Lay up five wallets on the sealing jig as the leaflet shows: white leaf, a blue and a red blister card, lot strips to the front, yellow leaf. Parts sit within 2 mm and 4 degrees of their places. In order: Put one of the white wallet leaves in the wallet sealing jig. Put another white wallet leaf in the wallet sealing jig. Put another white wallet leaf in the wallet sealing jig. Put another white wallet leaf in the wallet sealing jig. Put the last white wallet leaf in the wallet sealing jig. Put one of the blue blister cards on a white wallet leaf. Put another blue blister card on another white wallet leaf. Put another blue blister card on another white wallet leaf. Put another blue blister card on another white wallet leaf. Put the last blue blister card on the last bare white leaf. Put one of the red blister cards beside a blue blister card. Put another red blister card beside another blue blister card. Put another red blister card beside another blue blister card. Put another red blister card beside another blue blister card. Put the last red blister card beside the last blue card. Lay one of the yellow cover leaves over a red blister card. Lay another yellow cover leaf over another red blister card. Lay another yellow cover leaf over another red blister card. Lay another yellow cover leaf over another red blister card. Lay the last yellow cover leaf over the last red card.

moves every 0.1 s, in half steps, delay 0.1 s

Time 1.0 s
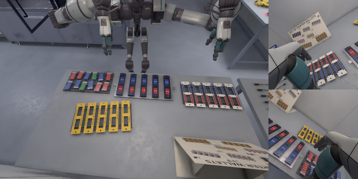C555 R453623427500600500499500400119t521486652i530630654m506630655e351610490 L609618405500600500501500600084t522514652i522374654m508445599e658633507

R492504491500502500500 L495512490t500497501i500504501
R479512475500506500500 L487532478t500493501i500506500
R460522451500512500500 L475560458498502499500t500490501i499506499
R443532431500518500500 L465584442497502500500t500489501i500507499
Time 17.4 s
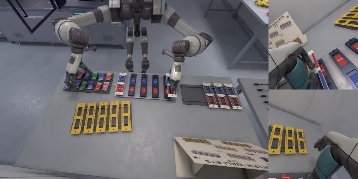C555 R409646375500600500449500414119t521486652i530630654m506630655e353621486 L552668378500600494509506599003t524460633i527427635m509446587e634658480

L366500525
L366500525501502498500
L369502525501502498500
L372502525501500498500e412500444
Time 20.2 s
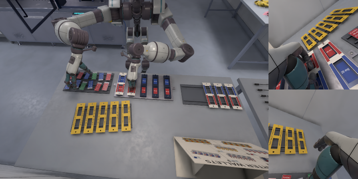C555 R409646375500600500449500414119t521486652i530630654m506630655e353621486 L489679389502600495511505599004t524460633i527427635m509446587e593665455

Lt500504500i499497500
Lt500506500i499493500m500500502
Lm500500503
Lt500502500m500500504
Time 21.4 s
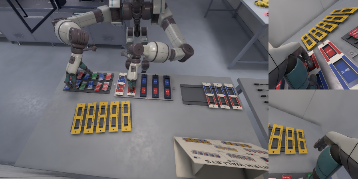C555 R409646375500600500449500414119t521486652i530630654m506630655e353621486 L489679389502600495511505599013t524465633i526419636m509446593e593665455

L547442490
L585454486500498500500e560474519
L616472480e585482535
L627486479e592492546
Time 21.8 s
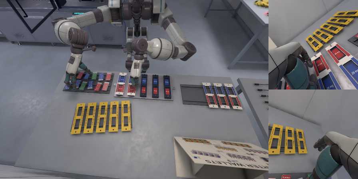C555 R409647375500600500449500414119t521486652i530630654m506630655e353621486 L497670387502600495511505599013t524465633i526419636m509446593e599661456

L632500478e594500553
L633500476500498503500e590498558
L632502478e587496561
L633498479e582492561
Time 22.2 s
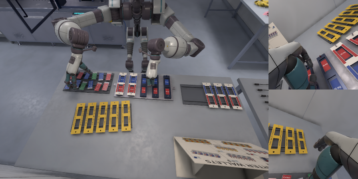C555 R409647375500600500449500414119t521486652i530630654m506630655e353621486 L523669383502600495510505599013t524465633i526419636m509446593e617660466

L632500480e576492562
L632500478499498502500e570492562
L632500478e563492561
L632500478499498502500e557490559
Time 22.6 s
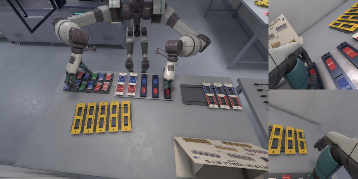C555 R409646375500600500449500414119t521486652i530630654m506630655e353621486 L549668378501600494509506599013t524465633i526419636m509446593e633658478

L633502479e553488558
L633502479e549486554
L633500479499498502500e542486549
L632500478e536486544
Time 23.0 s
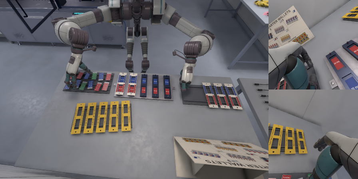C555 R409646375500600500449500414119t521486652i530630654m506630655e353621486 L576669374500600494509506599013t524465633i526419636m509446593e643656490

L630500479e530488539
L630500479499498502500e526488535
L629502481e523490532
L623504481e518490525
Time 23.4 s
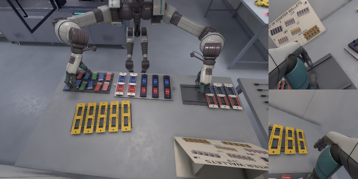C555 R409646375500600500449500414119t521486652i530630654m506630655e353621486 L602668370499600494508506599013t524465633i526419636m509446593e650653498

L599512485e511494517
L571518487
L535516493
L513508498
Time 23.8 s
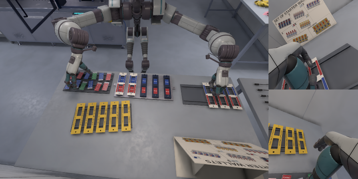C555 R409646375500600500449500414119t521486652i530630654m506630655e353621486 L622670366498600493507507599013t524465633i526419636m509446593e652652502

hold
hold
hold
L498526499
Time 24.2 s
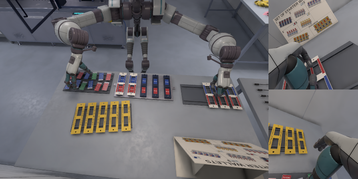C555 R409646375500600500449500414119t521486652i530630654m506630655e353621486 L624671366498600493507507599013t524465633i526419636m509446593e652652502

L498550499
L498564499500498500500
L500552500
L500532503
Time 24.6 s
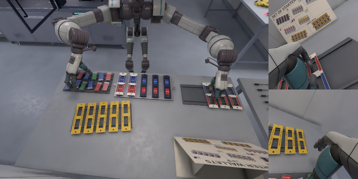C555 R409646375500600500449500414119t521486652i530630654m506630655e353621486 L624679366498600493507507600013t524465633i526419636m509446593e652655503

hold
L500500500
Lt500499500i500502500
Lt500495500i500505500
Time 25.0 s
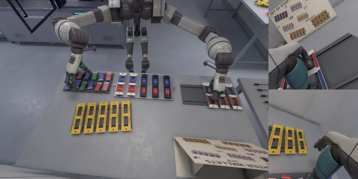C555 R409646375500600500449500414119t521486652i530630654m506630655e353621486 L624683366499600493506507600013t524465633i526419636m509446593e653656504

hold
Li501505500
Li500504500
Lt500499500i500503500
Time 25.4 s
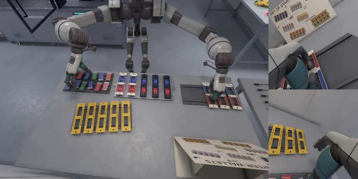C555 R409646375500600500449500414119t521486652i530630654m506630655e353621486 L624683366499600493506507600006t524461633i526424636m509446593e653656504

Lt500498500
Lt500496500
Lt500500499i500502499m500500499
Lm500500497
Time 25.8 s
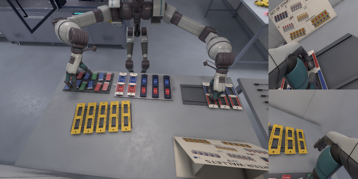C555 R409646375500600500449500414119t521486652i530630654m506630655e353621486 L624683366499600493506507600003t524459633i527426636m509446593e653656504

Lt500500499i500504499
Lm500500497
Li500502499m500500497
hold
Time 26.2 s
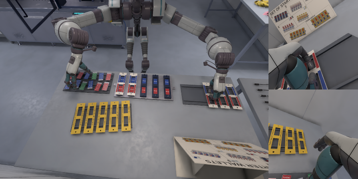C555 R409646375500600500449500414119t521486652i530630654m506630655e353621486 L624683366499600493506507600003t524460633i527428636m509446590e653656504

hold
L500480500
L497458500
L476432503
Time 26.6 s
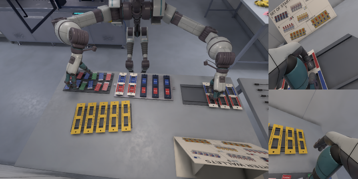C555 R409646375500600500449500414119t521486652i530630654m506630655e353621486 L624681366498600493506507600003t524460633i527428635m509446587e653656504

L447428510e497476485
L411442516501502498500
L385470521
L370492524501502498500
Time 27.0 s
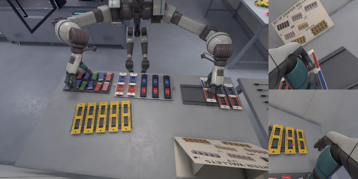C555 R409646375500600500449500414119t521486652i530630654m506630655e353621486 L611669369499600493507507600003t524460633i527428635m509446587e652652501

L369500525
L369502525e473510464
L369500525503502500500e468508457
L369498525e462508452
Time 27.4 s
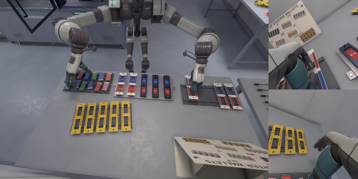C555 R409646375500600500449500414119t521486652i530630654m506630655e353621486 L585669373500600493507507600003t524460633i527428635m509446587e648655495

L369500525e457512448
L367502524501502498500e450512445
L369500525e445510441
L367498527501502498500e438512440
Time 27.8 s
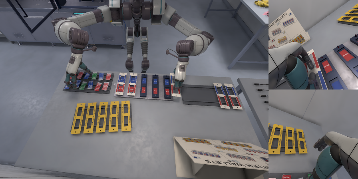C555 R409646375500600500449500414119t521486652i530630654m506630655e353621486 L559668379501600494509506599003t524460633i527428635m509446587e639657485

L369500525e434512439
L370504524e428510439
L378508523501502498500e430508443
L404518521
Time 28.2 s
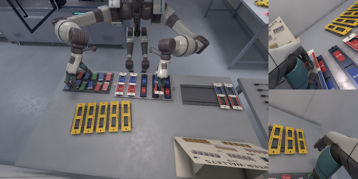C555 R409646375500600500449500414119t521486652i530630654m506630655e353621486 L533669384501600495509505599003t524460633i527428635m509446587e627659473

L434526513
L468522507
hold
hold
